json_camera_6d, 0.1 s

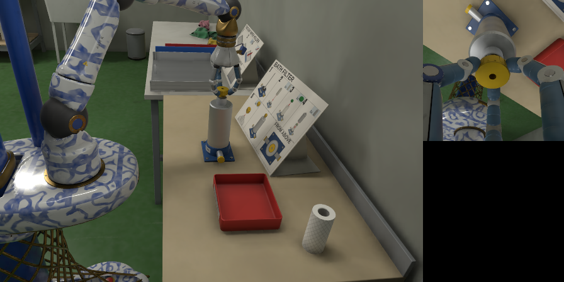R 37 -170 1094, -5 85 53, 30 52 -80, 34, tips 0 -26 145, 20 13 146, -21 12 146. Base. Camera 691, 6 -84 -54
{"arm": {"position": [0.037, -0.170, 1.094], "rotation": [0.952, -0.118, 0.284, 0.303, 0.517, -0.801], "gripper": 0.034, "thumb": [0.000, -0.026, 0.145], "index": [0.020, 0.013, 0.146], "middle": [-0.021, 0.012, 0.146]}, "base": [0.000, 0.000, 0.000]}

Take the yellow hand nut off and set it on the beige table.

{"arm": {"position": [0.035, -0.172, 1.094], "rotation": [0.681, -0.359, 0.638, 0.731, 0.397, -0.555], "gripper": 0.019, "thumb": [0.000, 0.002, 0.131], "index": [-0.016, -0.010, 0.118], "middle": [0.014, -0.008, 0.120]}, "base": [0.000, 0.000, 0.000]}
